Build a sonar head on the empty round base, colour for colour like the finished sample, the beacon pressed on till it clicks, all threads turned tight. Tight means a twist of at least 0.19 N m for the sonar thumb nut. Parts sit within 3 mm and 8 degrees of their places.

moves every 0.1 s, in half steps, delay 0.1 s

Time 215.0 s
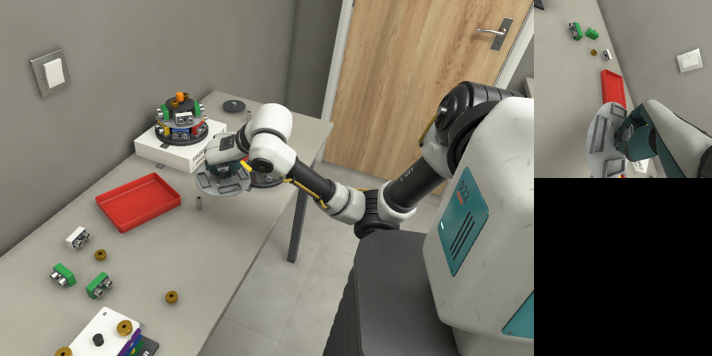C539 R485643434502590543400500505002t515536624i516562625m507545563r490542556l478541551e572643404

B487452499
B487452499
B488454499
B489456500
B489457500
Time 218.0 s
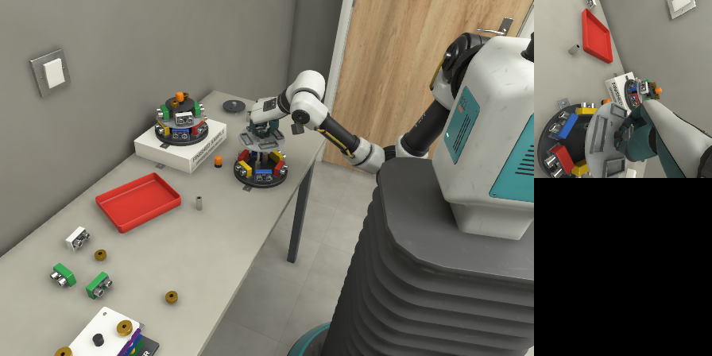C539 R507648486502590543400500505002t515536624i516562625m507545563r490542556l478541551e594646451

hold
R503500497500502500500
R505504497500504500500
R505504497
R503502497500502500500
R501502498
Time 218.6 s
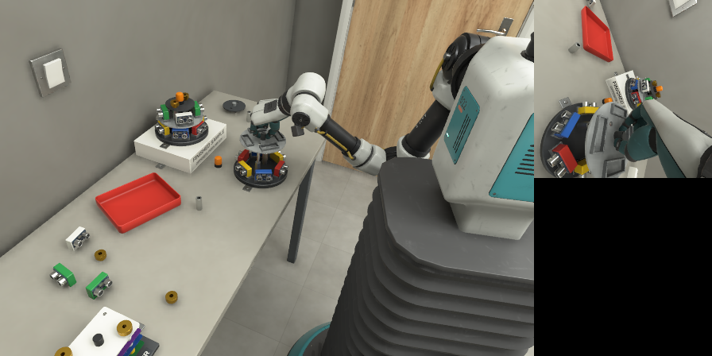C539 R508649486503591542400500507002t515536624i516562625m507545563r490542556l478541551e595646450

R500504498
R500504498
R501504498
R501504498
R501504498
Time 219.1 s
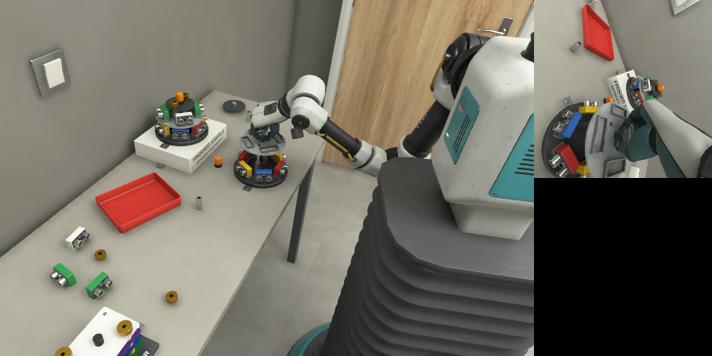C539 R508651486503591542400500508002t515536624i516562625m507545563r490542556l478541551e596647450

hold
R500498498
hold
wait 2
R501516498
R501536498
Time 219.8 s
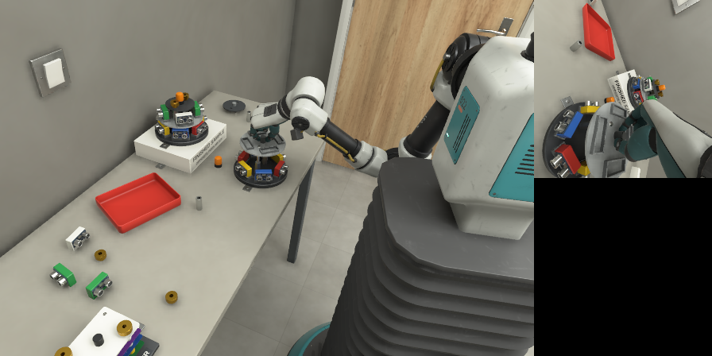C539 R508652486503591542400500508002t515536624i516562625m507545563r490542556l478541551e596647449

R501548498
R500544498
R500534498
R501522498
R501512496
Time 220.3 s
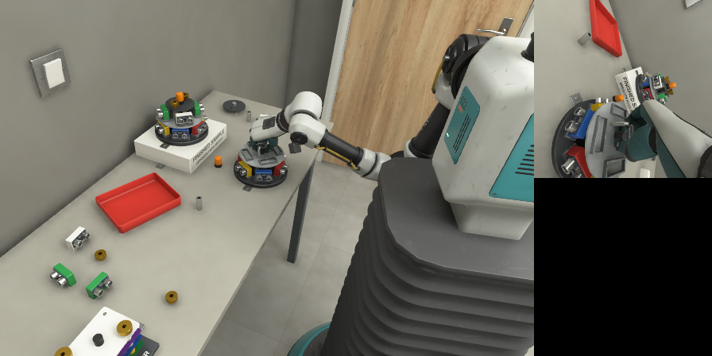C539 R508663486504591542400500508002t515536624i516562625m507545563r490542556l478541551e601647448

hold
R500500498
hold
hold
hold
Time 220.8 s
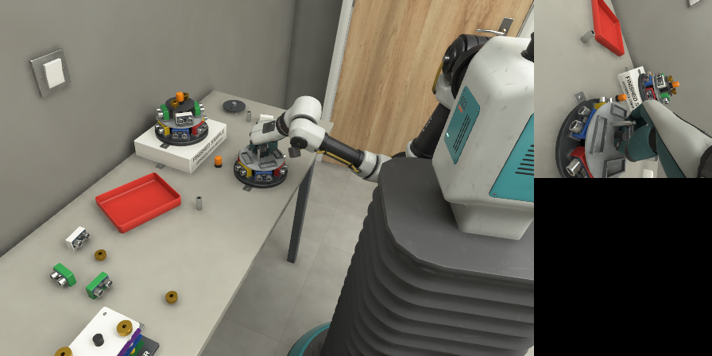C539 R508665486503591542400500508002t515536624i516562625m507545563r490542556l478541551e602648447

Rt501505499i501495499
Rt500501500i500499500
Rt500498500i500502500
Rt500496500i500504500
hold
Rt500495500m500500501r500500501l500500501
Rt500496500i500499500m500499506r500500503l500499503
Rm500498507r500499503
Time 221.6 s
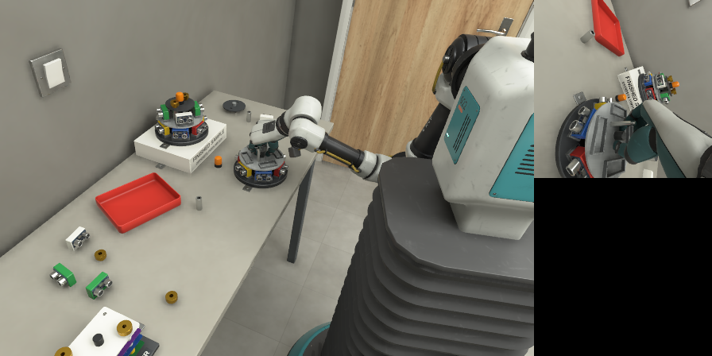C539 R508665486503591542400500508009t515531625i516566625m507545563r490542556l478541551e602648447

R500488498t500498500m499499507r500498507l501498505
R500474498i499500500m499500505r500499505l500500503
R497454495498498500500m500501504r500499504l500500503
R493438489496496499500m500500502r500500502l500500502
R480428476492490500500m500501502r500500502
